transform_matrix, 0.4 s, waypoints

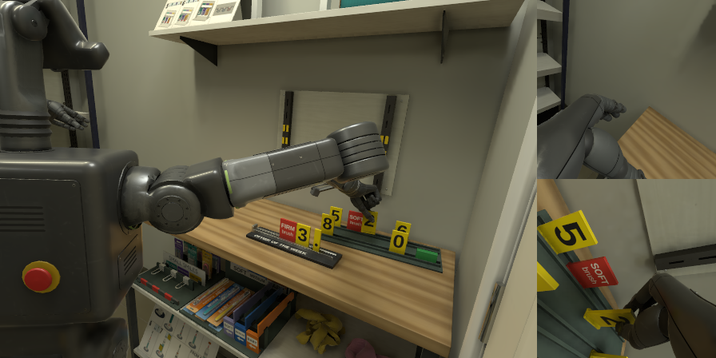R 364 -762 955, -24 -53 -81, 82 -56 12, 0, tips 15 36 124, 17 51 126, 6 44 66, -10 40 59, -21 39 53. L 595 207 1189, 20 -80 -57, -97 -25 1, 96, tips 15 12 123, 21 -106 124, 4 -106 125, -13 -107 122, -28 -104 102. Base. Camera -453 -324 1308, 96 -11 -27, -10 -99 5
right matrix: 0.522 0.818 -0.241 0.364 0.634 -0.561 -0.531 -0.762 -0.570 0.124 -0.812 0.955; gripper: 0.000; thumb: 0.015 0.036 0.124; index: 0.017 0.051 0.126; middle: 0.006 0.044 0.066; ring: -0.010 0.040 0.059; little: -0.021 0.039 0.053
left matrix: 0.146 -0.969 0.199 0.595 -0.546 -0.246 -0.801 0.207 0.825 0.008 -0.565 1.189; gripper: 0.096; thumb: 0.015 0.012 0.123; index: 0.021 -0.106 0.124; middle: 0.004 -0.106 0.125; ring: -0.013 -0.107 0.122; little: -0.028 -0.104 0.102
base: 0.000 0.000 0.000

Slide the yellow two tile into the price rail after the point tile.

right matrix: 0.543 0.796 -0.268 0.308 0.614 -0.594 -0.520 -0.677 -0.573 0.118 -0.811 0.957; thumb: 0.016 0.047 0.120; index: 0.018 0.041 0.121; middle: 0.006 0.044 0.064; ring: -0.010 0.041 0.058; little: -0.021 0.041 0.052
left matrix: 0.145 -0.969 0.200 0.594 -0.545 -0.246 -0.801 0.207 0.826 0.007 -0.564 1.190
